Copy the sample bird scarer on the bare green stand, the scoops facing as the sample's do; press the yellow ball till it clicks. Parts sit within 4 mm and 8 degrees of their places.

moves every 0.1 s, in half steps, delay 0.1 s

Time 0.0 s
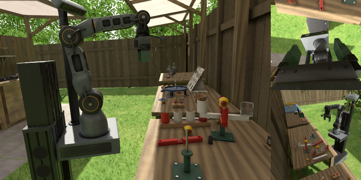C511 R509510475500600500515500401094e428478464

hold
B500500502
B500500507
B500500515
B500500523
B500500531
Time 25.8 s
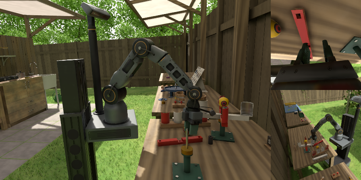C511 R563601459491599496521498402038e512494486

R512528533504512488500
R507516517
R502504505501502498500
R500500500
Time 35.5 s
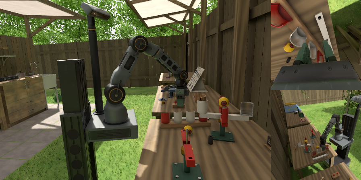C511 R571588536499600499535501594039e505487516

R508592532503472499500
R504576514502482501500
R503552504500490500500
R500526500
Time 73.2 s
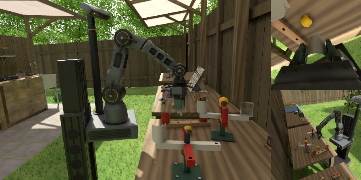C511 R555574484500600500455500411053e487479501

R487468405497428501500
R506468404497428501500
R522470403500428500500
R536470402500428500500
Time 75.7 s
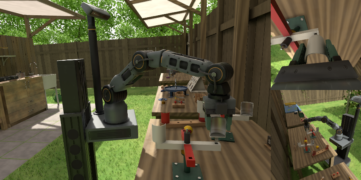C511 R569570400500600501598500483053e511509460

R500518500
R500520500
R500522500
R500522500
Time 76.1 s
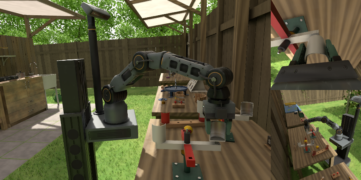C511 R569574400500600501598500483053e512510459

R500514500
hold
hold
hold
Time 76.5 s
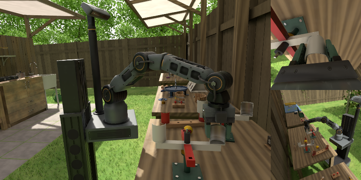C511 R569577400500600501598500483053e512511459

R500500500500500500513
hold
hold
hold
hold
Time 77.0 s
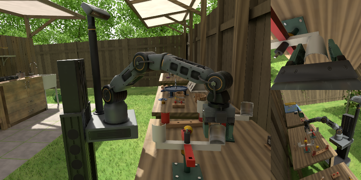C511 R569577400500600501598500483066e512511459

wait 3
R500482500
R501460503
R501436512
R499424527
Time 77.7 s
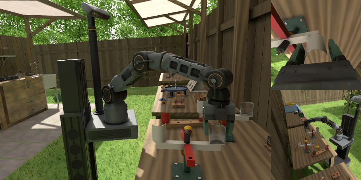C511 R569573400500600501598500483066e511510459

R501424553
R503430579500498500500
R507440594
R511452599502498501500
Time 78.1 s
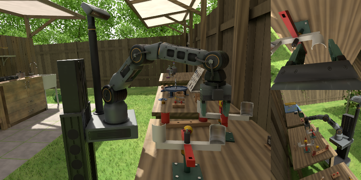C511 R570558410500600501599500483066e508500467

R518468602502496501500
R523482605
R527498607500496500500
R530510606500496500500
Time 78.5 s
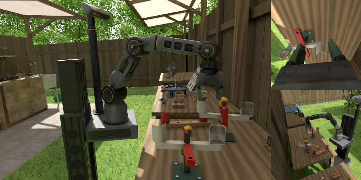C511 R572551429500600501599500485066e504491479

R532518605500496500500
R533520604502496501500
R533520604502496501500
R535520605500496500500
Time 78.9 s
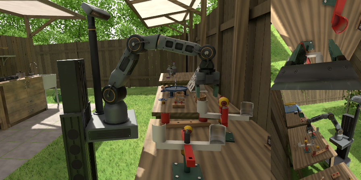C511 R580554454500600501599500488066e505489488

R535520605501496498500
R533522604501496498500
R533522604500496500500
R533522604500496500500
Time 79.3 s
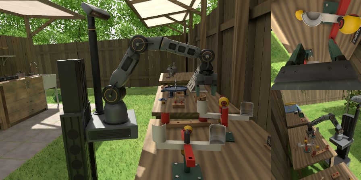C511 R586557473500600501600500491066e508489496

R533522604502496501500
R533522604502496501500
R534526602500496500500
R532534598501496498500
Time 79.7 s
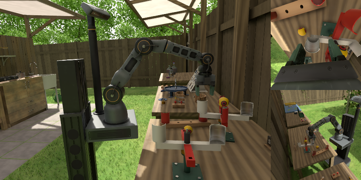C511 R595563498499600500600501494066e513492503

R528552587501496498500
R524572574501496498500
R516588551500496500500
R509590530
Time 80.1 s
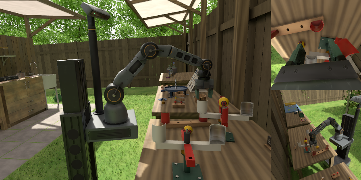C511 R601573517500600500600500497066e521498510

R503572511
R501550503
R500524500
hold
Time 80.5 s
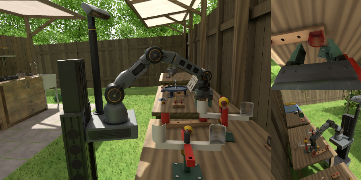C511 R602589521500600500600500498066e526504512

hold
hold
hold
R499514497500498500500
R499530497
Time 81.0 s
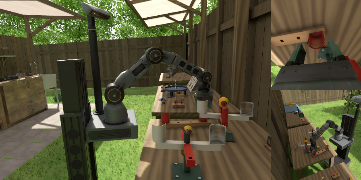C511 R602590521500600500600500498066e526504512

R501544498
R500548500500500500493
R500542500
R498534499
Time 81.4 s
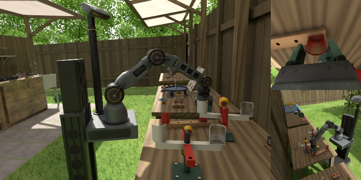C511 R602598520500600500600500498066e529507512

R500520500500500500493
R500508500500500500493
R500500500500500500493
hold
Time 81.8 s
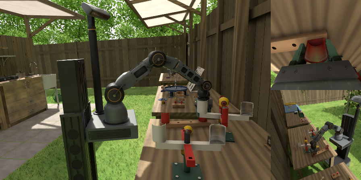C511 R602602520500600500600500498054e530510513

hold
R500500500500500500493
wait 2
R500482500
R500462500
R500434500500504500500
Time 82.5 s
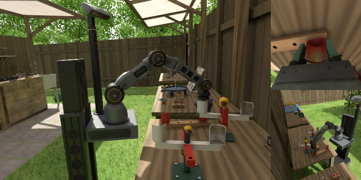C511 R602600520500600500600500498053e530509513

R496418498500512500500
R479410489500522500500
R458414480500532500500
R435430470500540500500
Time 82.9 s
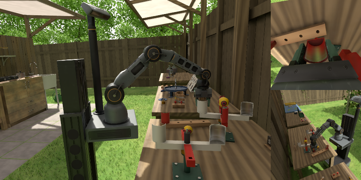C511 R599583519500600500599500487053e524501512

R419448464500544500500
R411460459499544502500
R409462458501544503500
R409462458501544503500
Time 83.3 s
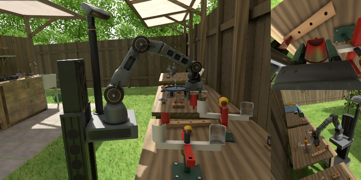C511 R582572511500600500590500457053e508488508

R411462455500544500500
R417464447499548502500
R424466435499550502500
R438472420499550502500
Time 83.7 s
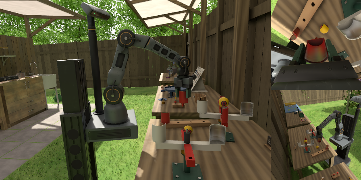C511 R564564501500600500571500429053e489480505

R451478408499550502500
R469486400499550502500
R483494396500548500500
R492498392500546500500
